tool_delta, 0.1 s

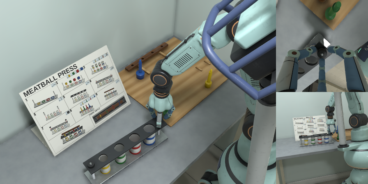R 82 1011 811, 0 100 0, 80 0 -61, 37, tips 0 -26 146, 23 14 146, -23 14 146. Base. Camera 1128, 0 73 69, 100 0 0

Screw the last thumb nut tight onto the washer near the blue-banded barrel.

R500500500500500489499t500499501i500500500m500500500 B500500500
